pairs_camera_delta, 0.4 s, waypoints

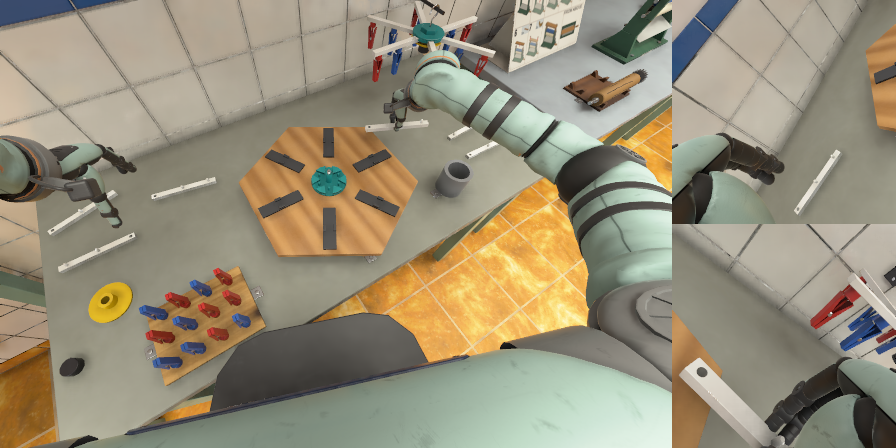R 150 -252 673, -1 48 88, -11 -87 47, 10, tips 12 27 104, 18 49 105, 3 50 105. L -323 -47 403, -2 48 88, 19 86 -47, 81, tips 13 10 103, 18 -89 104, 3 -90 105. Base. Camera 588, 2 -48 -88

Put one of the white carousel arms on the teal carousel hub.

R: position x=-50 y=+9 z=-18 rotation rx=+0.5 ry=-12.0 rz=-22.2 grip=-10 thumb thumb_x=+1 thumb_y=+10 thumb_z=-3 index index_x=-1 index_y=-7 index_z=-3 middle middle_x=+0 middle_y=-2 middle_z=-1 | L: position x=+0 y=+0 z=+0 rotation rx=+0.1 ry=+0.0 rz=+0.0 | base forward=+0 left=+0 turn_left=+0.0
